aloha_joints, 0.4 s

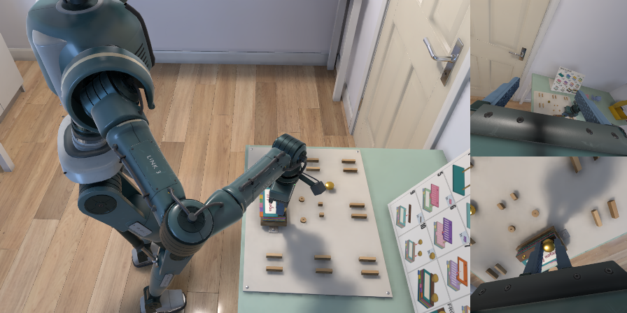R joints 32 67 -44 107 69 -86 -109, 396 -362 62, 0 1 -100, -62 -78 -1, 23. L joints 88 42 -33 122 76 -83 -128, 436 99 562, 72 -60 -36, -54 -80 27, 110. Torso joints 436. Base. Camera 105 -923 915, 19 66 -73, 95 -30 -1
[1.538, 0.725, -0.578, 2.129, 1.319, -1.452, -2.234, 1.00, 0.553, 1.166, -0.775, 1.870, 1.199, -1.498, -1.903, 0.21, 0.436, 0.000, 0.000, 0.000]

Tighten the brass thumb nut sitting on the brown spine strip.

[1.538, 0.725, -0.578, 2.129, 1.319, -1.452, -2.233, 1.00, 0.509, 1.148, -0.716, 1.872, 1.179, -1.522, -1.255, 0.16, 0.436, 0.000, 0.000, 0.000]
